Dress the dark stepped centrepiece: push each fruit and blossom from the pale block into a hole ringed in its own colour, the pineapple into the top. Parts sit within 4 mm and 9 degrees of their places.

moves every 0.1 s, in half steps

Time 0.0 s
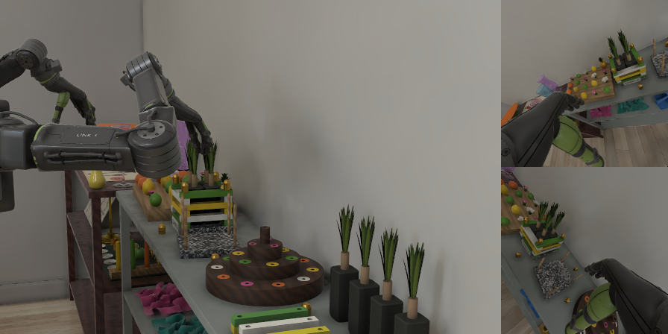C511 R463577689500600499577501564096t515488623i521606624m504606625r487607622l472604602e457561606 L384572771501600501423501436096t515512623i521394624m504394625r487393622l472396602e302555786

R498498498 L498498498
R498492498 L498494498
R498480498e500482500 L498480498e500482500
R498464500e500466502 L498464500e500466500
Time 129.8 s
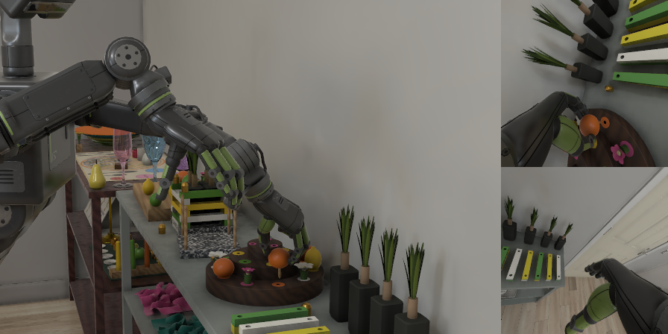C511 R481565529499600500597501474096t515488623i521606624m504606625r487607622l472604602e392548513 L519617625494592539404484523035t515478624i524427625m506428625r490457556l478458551e466562682

L496508504
L496508504
L498510504
L498510502500500502500t501477494
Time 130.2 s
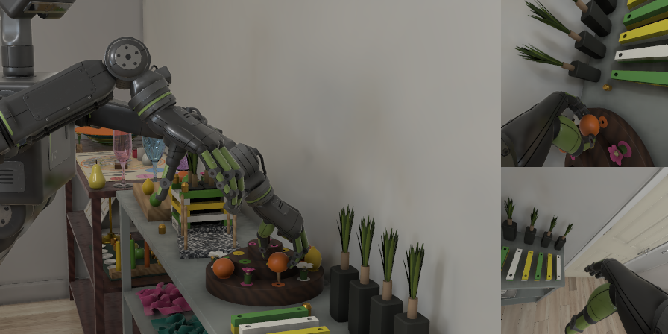C511 R481565529499600500597501474096t515488623i521606624m504606625r487607622l472604602e392548513 L519619625494592539404483523035t515478624i524427625m506428625r490457556l478458551e466563682

L498508502
L496508502500500500500
L498508502
L498508502
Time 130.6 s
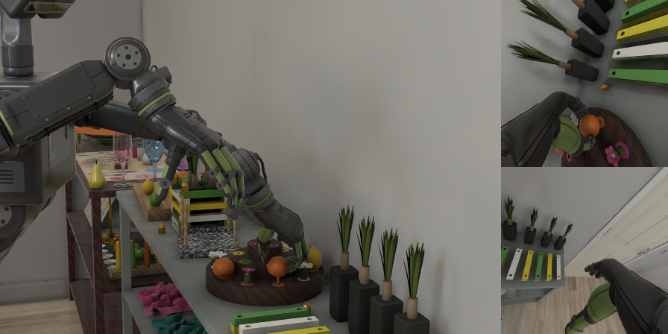C511 R481565529499600500597501474096t515488623i521606624m504606625r487607622l472604602e392548513 L519621625493592540404483523035t514478624i523427625m506428625r490457556l478458551e466565682

L500508500
L500510502
L498512502
L498512502t503473492i498514497m500510497
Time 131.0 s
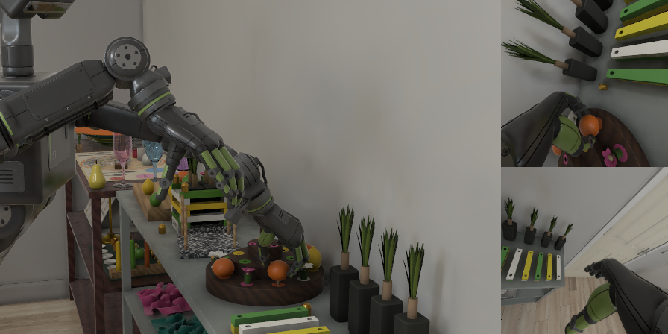C511 R481565529499600500597501474096t515488623i521606624m504606625r487607622l472604602e392548513 L519624625493592540404483523035t514478624i523427625m506428625r490457556l478458551e465566681

L498510502t504470490i498515496m500512496
L498510502t504467489i498517496m500513496
L498510502
L498510502t504468489
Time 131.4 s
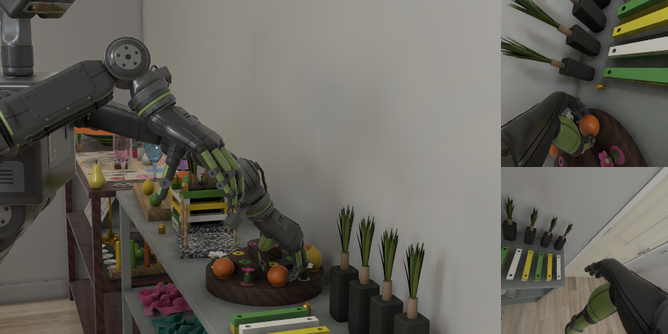C511 R481565529499600500597501474096t515488623i521606624m504606625r487607622l472604602e392548513 L519626625493592540404483523035t514478624i524428625m506428625r490457556l478458551e465567680

L498510504
L498512504t505469490i498515496
L500498504
hold
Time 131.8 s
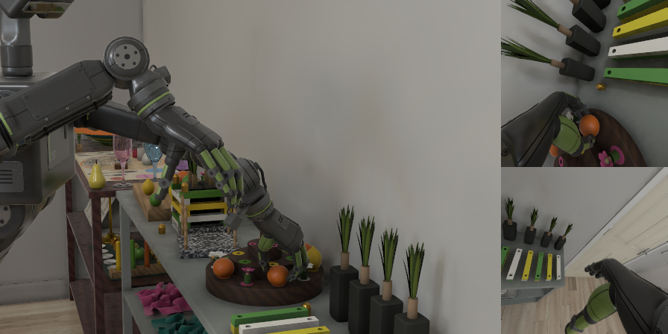C511 R481565529499600500597501474096t515488623i521606624m504606625r487607622l472604602e392548513 L519626625493591540404482523035t514478624i524428625m506428625r490457556l478458551e465567680

hold
hold
hold
hold
L498498504t502484496i499508498m500506498
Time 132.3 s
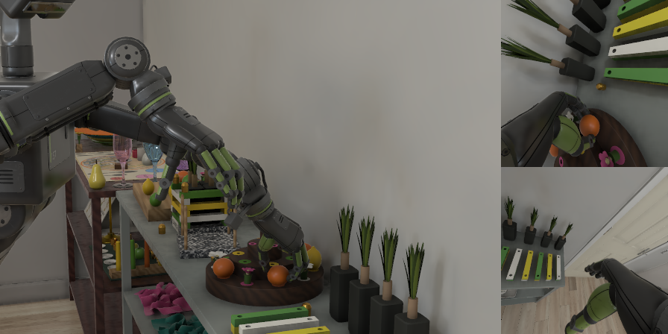C511 R481565529499600500597501474096t515488623i521606624m504606625r487607622l472604602e392548513 L519626625493591540404482523035t514478624i524428625m506429625r490457556l478458551e465567680

L498498504500498500500t499500500i500501500m500501500
Lt500502500i500498500m500498500
Lt500504500i500496500m500496500
Lt501509500i500491500m500491500r500501502l500501501
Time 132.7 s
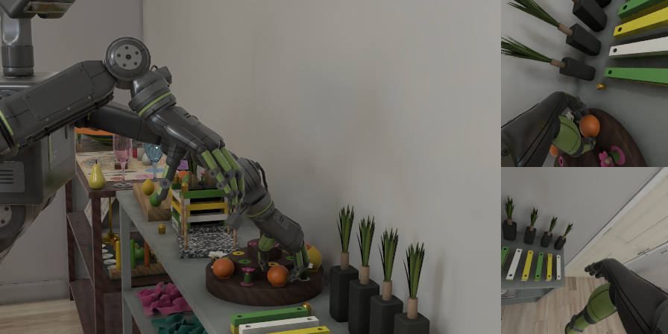C511 R481565529499600500597501474096t515488623i521606624m504606625r487607622l472604602e392548513 L519626625492591540404482522040t514481624i524425625m506426625r490457556l478458551e465567680

L498496502i500491500m500491500r500500504l500501504
L498486502t501505500i500497500m500496500r500501503l500501503
L498476502t501500500r500502506l501501505
L498464502t500499500r500502505l500500503
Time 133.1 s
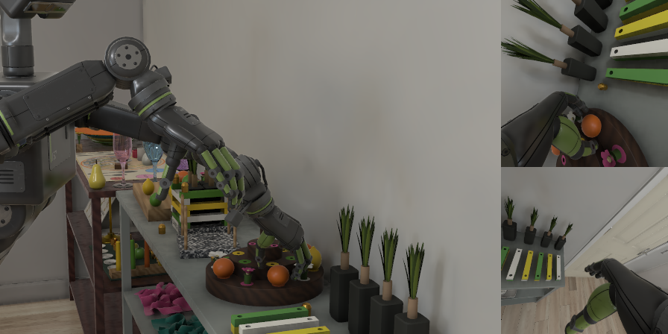C511 R481565529499600500597501474096t515488623i521606624m504606625r487607622l472604602e392548513 L519624625492591540404482522054t515488624i524419625m506419625r490459560l478460555e465566681

L498454506t500499500r500501505l500500503
L496446522r500500502l500500502
L493442546r500500502
L491444572500498498500
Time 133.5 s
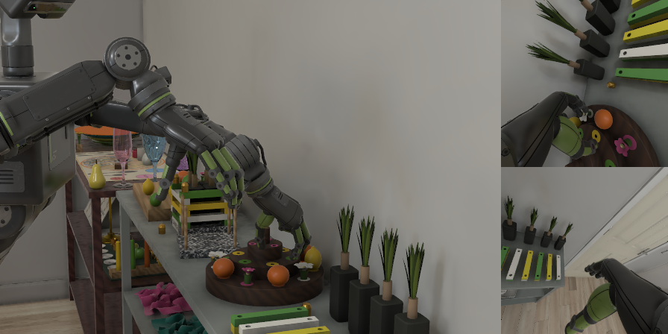C511 R481565528499600500597501474096t515488623i521606624m504606625r487607622l472604602e392548513 L518613629493591540404483522053t515487624i524420625m506419625r490460565l478460558e468562687

L488448592500496498500e514474590
L486456602500496500500l501501501
L484458606500494500500
L482462604500494502500
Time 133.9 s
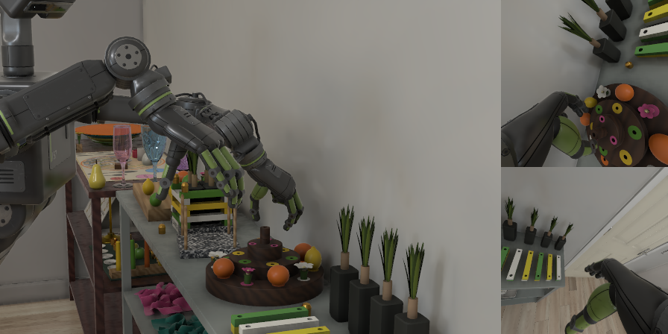C511 R481565529499600500597501474096t515488623i521606624m504606625r487607622l472604602e392548513 L515604650493592539403484520053t515487624i524420625m506419625r490460566l479461559e469557708

L484464606500494500500
L484466606500492500500e480480594
L484466608500492500500
L484468606500492500500
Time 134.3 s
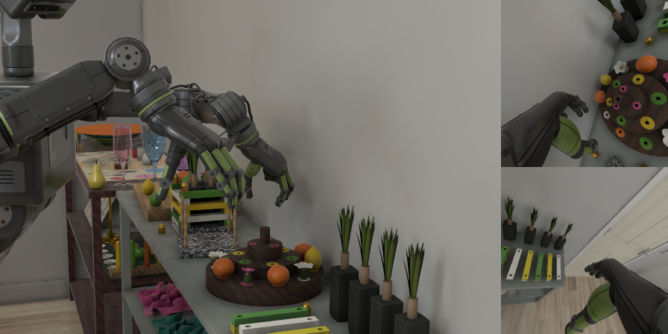C511 R481565529499600500597501474096t515488623i521606624m504606625r487607622l472604602e392548513 L512596672492592538402485515053t515487624i524420625m506419625r490460566l479461559e465554729

L482468606498490498500
L482468606500490498500
L482470608500490498500
L482470606498488498500
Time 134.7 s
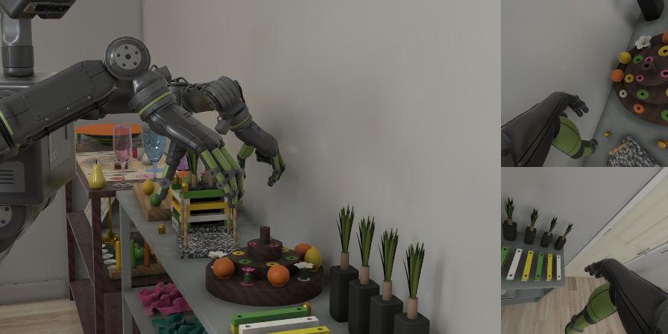C511 R481565529499600500597501474096t515488623i521606624m504606625r487607622l472604602e392548513 L508590694491592537401487508053t515487624i524420625m506419625r490460566l479461559e455552747

L482470608498486498500e445484569
L482470606500486498500e441482565
L480472606500486498500
L478470608500486498500
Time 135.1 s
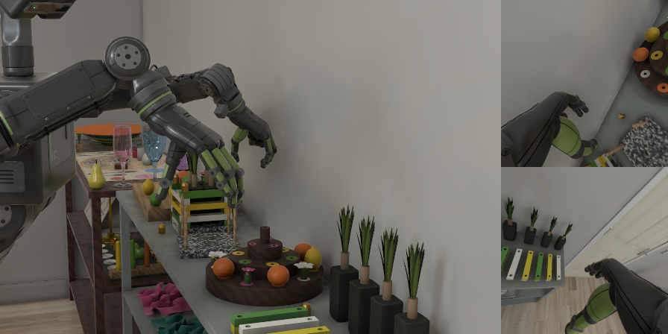C511 R481565529499600500597501474096t515488623i521606624m504606625r487607622l472604602e392548513 L505585714489593535401489499053t515487624i524420625m506419625r490460566l479461559e442549762

L478472608498486498500
L478470606498484496500
L478470606498482496500
L476470606498482496500
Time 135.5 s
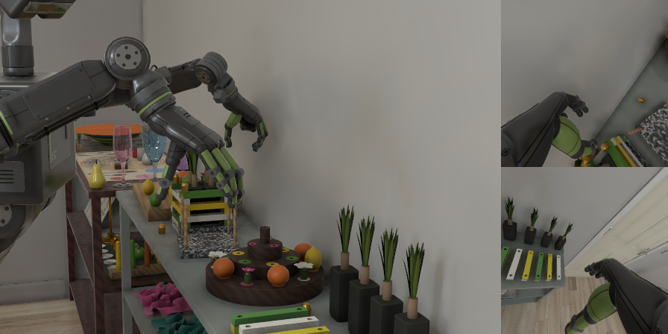C511 R481565529499600500597501474096t515488623i521606624m504606625r487607622l472604602e392548513 L500579737487594532401491488053t515487624i524420625m506419625r490460566l479461559e427548772

L474470604500482496500
L472468604500480496500
L472468604498480496500
L470468604498480496500
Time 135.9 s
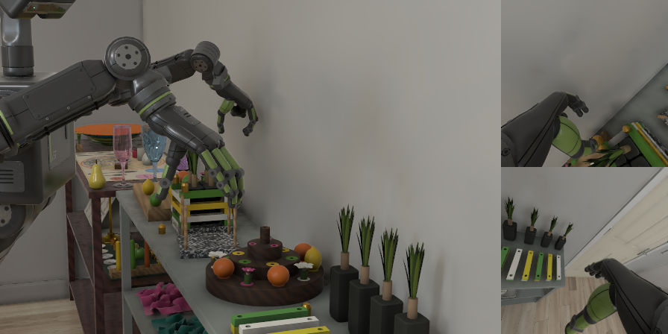C511 R481565529499600500597501474096t515488623i521606624m504606625r487607622l472604602e392548513 L494572762486595529404494473053t515487624i524420625m506419625r490460566l479461559e414548777

L468468603498480496500
L464470603498478496500
L462472601500476494500
L460472601500476494500
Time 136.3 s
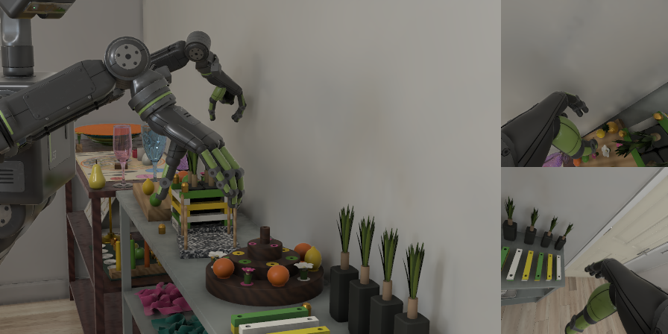C511 R481565529499600500597501474096t515488623i521606624m504606625r487607622l472604602e392548513 L486566784484596525410496457053t515487624i524420625m506419625r490460566l479461559e404547780

L458474599498476494500
L454478599498474494500
L452488597498474494500
L450510591498474496500
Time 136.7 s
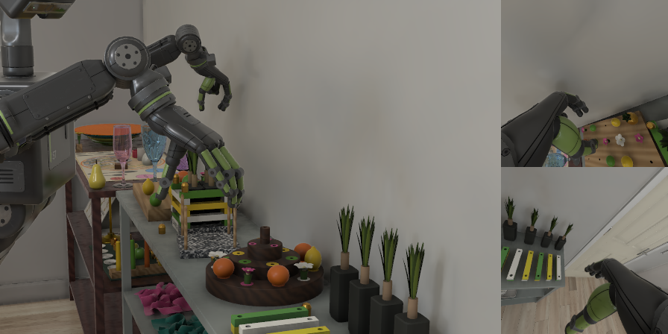C511 R481565529499600500597501474096t515488623i521606624m504606625r487607622l472604602e392548513 L477562805485597520419499441053t515487624i524420625m506419625r490460566l479461559e396547781

L449534583498472496500
Re500498500 L459566557498472494500e452508501
L469590533498472492500
L482604514498470492500
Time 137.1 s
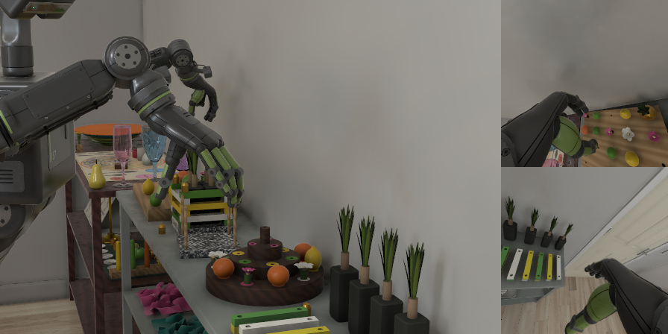C511 R481565529499600500597501474096t515488623i521606624m504606625r487607622l472604602e392548513 L468575818485598514433501426053t515487624i524420625m506419625r490460566l479461559e386548781

L488608504498470494500
L494608498498470494500
L494606498498468494500
L496602498496468494500
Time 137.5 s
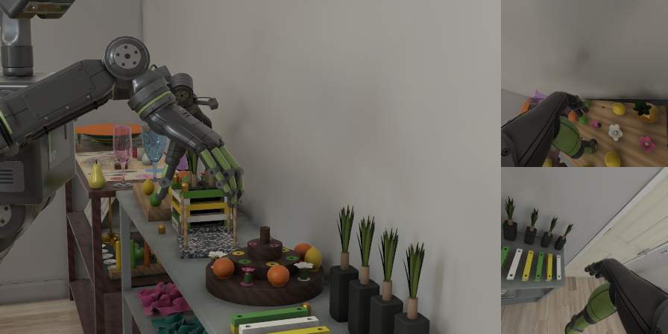C511 R481565529499600500597501474096t515488623i521606624m504606625r487607622l472604602e392548513 L466599818487599509452502412053t515487624i524420625m506419625r490460566l479461559e385548781

L498592498496472494500
L498574498498482494500
L498558500500490496500
L498540498
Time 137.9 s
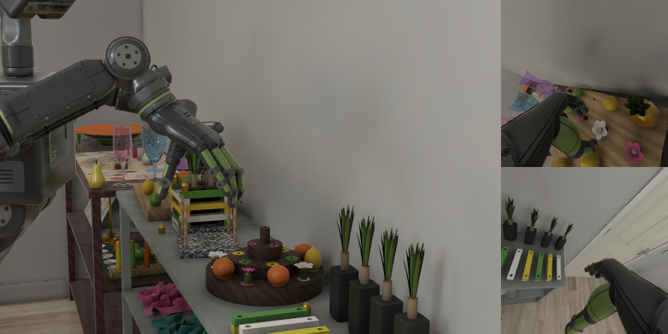C511 R481565529499600500597501474096t515488623i521606624m504606625r487607622l472604602e392548513 L466615818489599506465502406053t515487624i524420625m506419625r490460566l479461559e389548781

L498528498
L498516500
L498508500
L500502498
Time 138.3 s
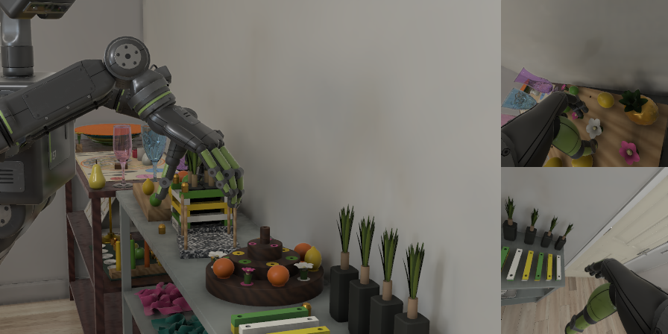C511 R481565529499600500597501474096t515488623i521606624m504606625r487607622l472604602e392548513 L466621818489599506465502406053t515487624i524420625m506419625r490460566l479461559e390549781

hold
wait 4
L500498498
L500500496
hold
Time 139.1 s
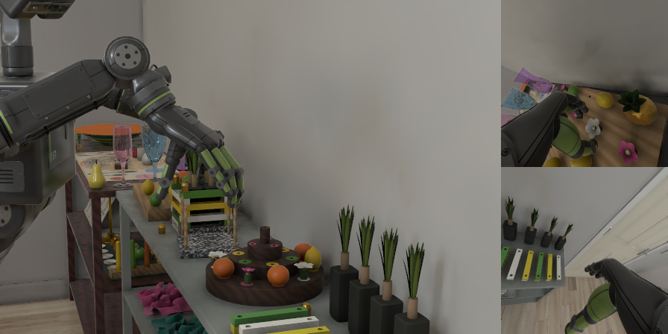C511 R481565529499600500597501474096t515488623i521606624m504606625r487607622l472604602e392548513 L466621818489599506465502406053t515487624i524420625m506419625r490460566l479461559e391549781

hold
hold
L500508500
L500520498
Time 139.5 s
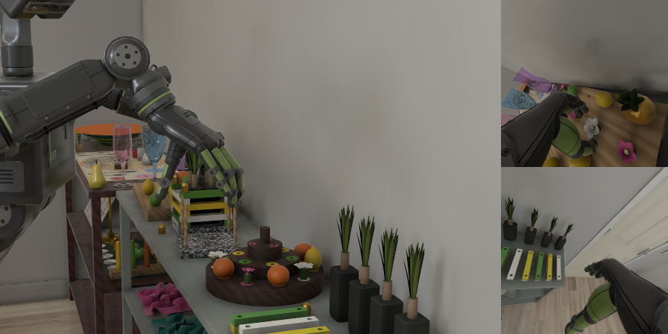C511 R481565529499600500597501474096t515488623i521606624m504606625r487607622l472604602e392548513 L466623818489599506465502406053t515487624i524420625m506419625r490460566l479461559e391549781

L498526498
L498524500
L498516500
L500508500
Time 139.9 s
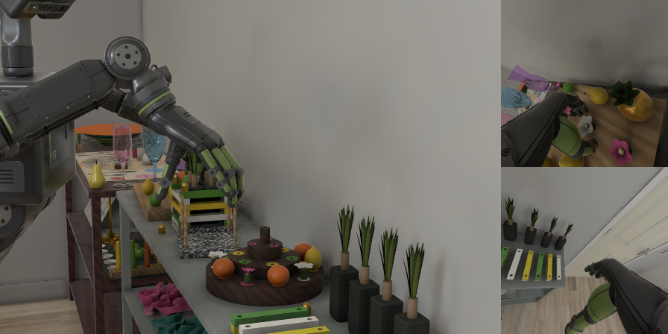C511 R481565529499600500597501474096t515488623i521606624m504606625r487607622l472604602e392548513 L466627818489599506465502406053t515487624i524420625m506419625r490460566l479461559e393550781

hold
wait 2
Lt500495500i500505500m500505500
L498498498500502500500
Lt500495500i500505500m500505500
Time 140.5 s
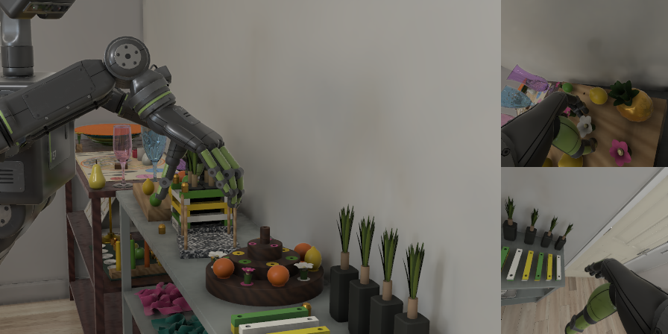C511 R481565529499600500597501474096t515488623i521606624m504606625r487607622l472604602e392548513 L467628817489599506465502406046t515484624i524423625m506423625r490460566l479461559e393550781

Lt500496500i500505500m500505500
Lt500496500i500505500m500505500
Lt500496500i500505500m500505500
Lt500496500i500504500m500505500
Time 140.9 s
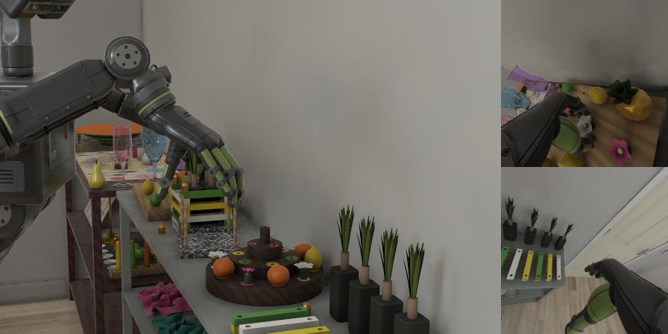C511 R481565529499600500597501474096t515488623i521606624m504606625r487607622l472604602e392548513 L466628817489599506465502407035t515479624i524429625m506429625r490460566l479461559e393550781

Lt500496500i500504500m500505500
Lt500496500i500504500m500505500
Lt500496500i500504500m500505500
Lt500495500i500504500m500505500
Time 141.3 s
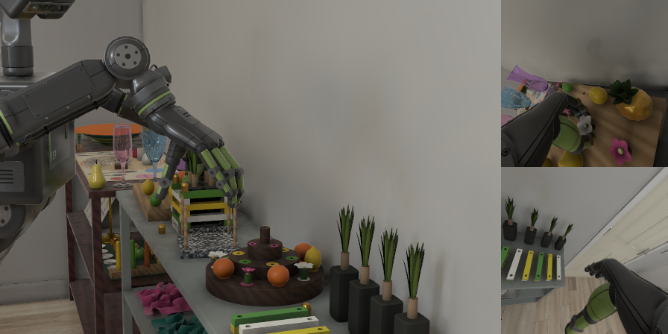C511 R481565529499600500597501474096t515488623i521606624m504606625r487607622l472604602e392548513 L466628817489599506465502406025t515475624i524434625m506435625r490460566l479461559e393550781

Lt500495500i500505500m500505500
Lt500495500i500505500m500505500
Lt499500500i500505500m500501500
Li500505500m500499500
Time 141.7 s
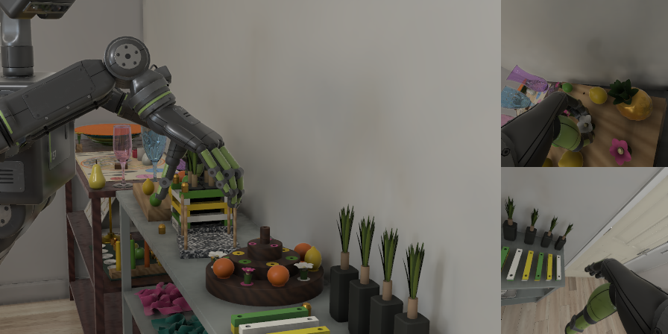C511 R481565529499600500597501474096t515488623i521606624m504606625r487607622l472604602e392548513 L466628817489599506465502406019t515472625i524438625m506439626r490460566l479461559e393550781

L500496500t500497499i499502500m500502499
L500488500t501490498i499503499m500505498r500500499l500500499
L500480500t502484496i498505498m500507497r500500497l500500497
L500468500t501487497i499505498m500506498l501500497
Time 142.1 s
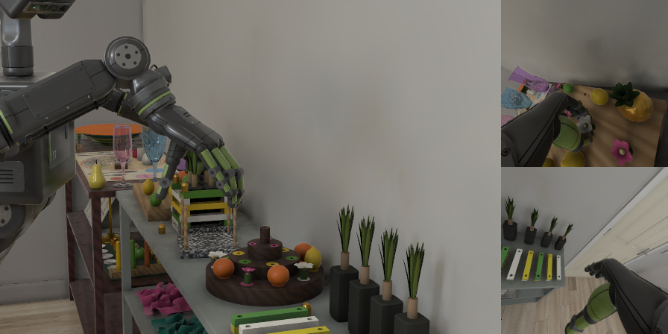C511 R481565529499600500597501474096t515488623i521606624m504606625r487607622l472604602e392548513 L467626818489599506465502406015t515470624i524440626m506440625r490460565l479461558e392549781

L500456498i499506498r500500497l501499497
L506440490500506500500m500506498r500500497l501499497
L514426482500512500500
L529414468500520500500t500489497r500500497l500500498
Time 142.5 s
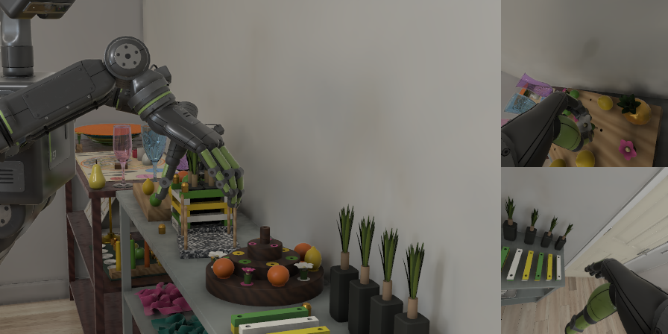C511 R481565529499600500597501474096t515488623i521606624m504606625r487607622l472604602e392548513 L468614816490599506461502408014t515469624i524440625m507440625r490460561l479460555e389548781

L543412453500526502500m499507497r500499497l500500498
L551414441500528502500t501488497l500500498
L553420437500528500500t501488497i499507498r500499497l500499498
L553422435500526500500r500499498
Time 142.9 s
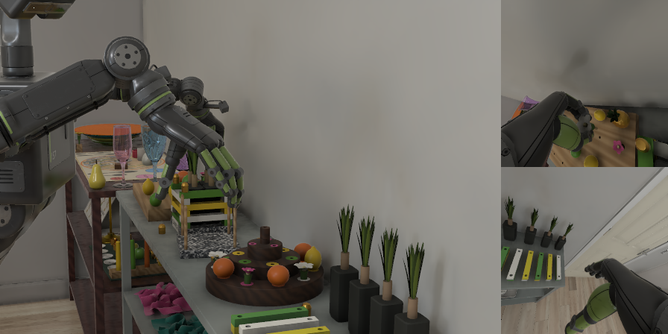C511 R481565529499600500597501474096t515488623i521606624m504606625r487607622l472604602e392548513 L478596805491599509443502418014t515469624i524441625m506440625r490459558l479460552e392548781

L553424429498526500500
L549430425498526500500r500499499l500499499
L543436419500526500500
L536446407500524500500e542494495
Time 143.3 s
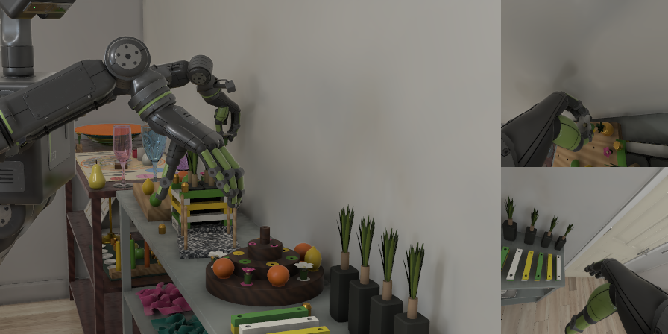C511 R481565529499600500597501474096t515488623i521606624m504606625r487607622l472604602e392548513 L489581789492599510428502430013t515469624i524441625m506440625r490458557l478458551e401548780

Re500500500 L528462398500524500500r499499499e540490493
L524482394500524500500e540492491
L522500390500522500500e542496489
L522512390498520500500
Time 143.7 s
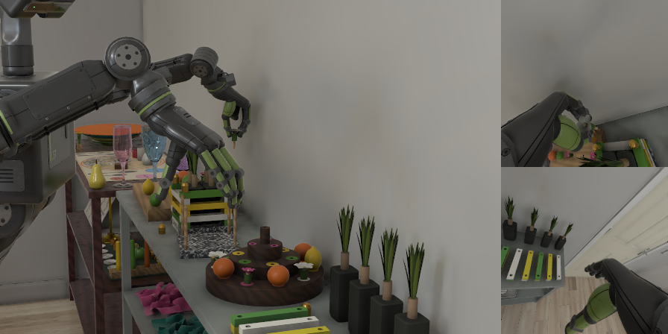C511 R481565529499600500597501474096t515488623i521606624m504606625r487607622l472604602e392548513 L495576766494599512417502444013t515469624i524441625m506440625r490457556l478458551e410547778

L524516390498520500500
L526522392498520500500t501487496m500507497
L526524394498520500500
L526528394500520500500
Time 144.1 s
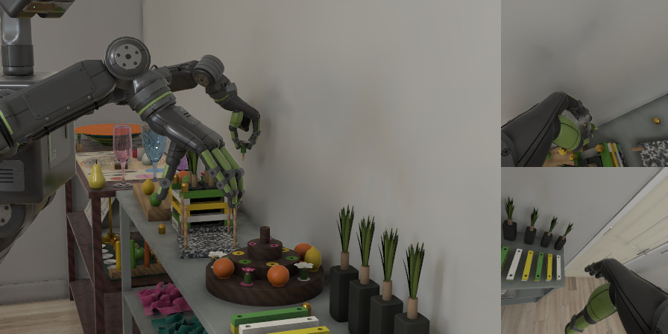C511 R481565529499600500597501474096t515488623i521606624m504606625r487607622l472604602e392548513 L502581743496599512410501457013t515469624i524441625m506440625r489457556l478458551e422547774

L526528394500520500500e565502465
L526530394498518500500e567500459
L528530396498518498500
L528534398500518500500
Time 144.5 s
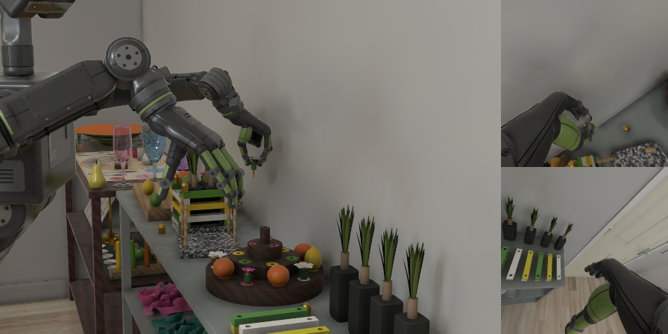C511 R481565529499600500597501474096t515488623i521606624m504606625r487607622l472604602e392548513 L508588720498599512405502470013t515468624i524441625m506440625r489457556l478458551e437548766

L528536400500516500500
L528540398498516500500
L528540402498514498500e557514439
L526544402500514498500
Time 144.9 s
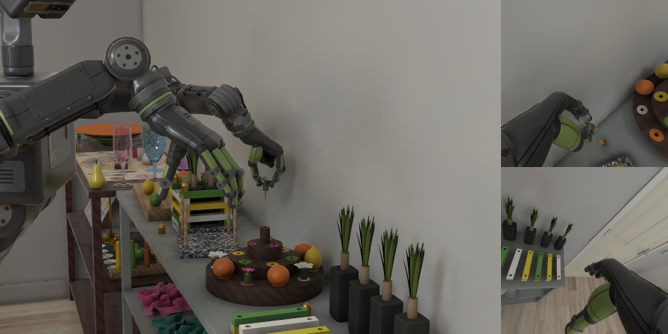C511 R481565529499600500597501474096t515488623i521606624m504606625r487607622l472604602e392548513 L515596698499599512402501481013t515468624i524441625m506440625r489457556l478458551e451552753

L526548406500514498500
L523556414498512500500t500487497i498507497m500508497
L519558428498510500500
L513554452500508498500
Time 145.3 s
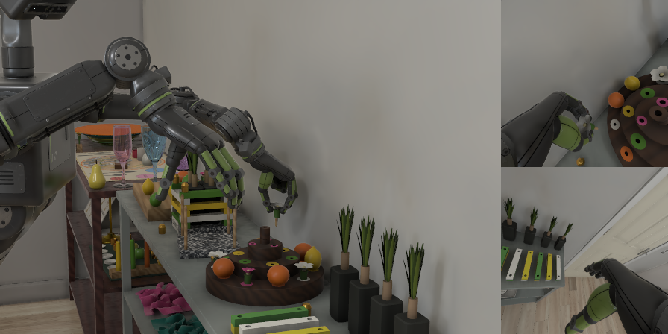C511 R481565528499600500597501474096t515488623i521606624m504606625r487607622l472604602e392549513 L521608679500599512401501490013t514469624i524442625m506440625r489457556l478458551e460558739

L506550474500504498500
L500538490
L498526498
L498516502e500500498
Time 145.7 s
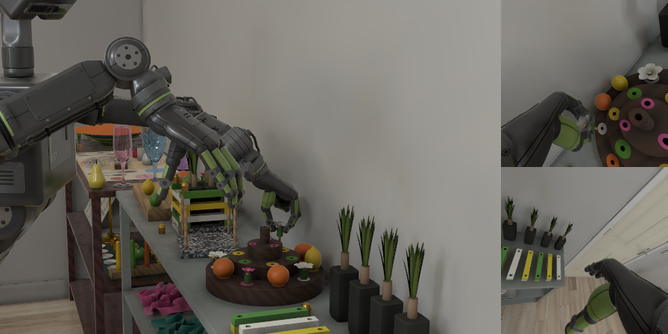C511 R481565529499600500597501474096t515488623i521606624m504606625r487607622l472604602e392549513 L522617675500599513400501492013t514469624i524441625m506440625r489457556l478458551e461563735

L498510504e500498498
hold
hold
hold
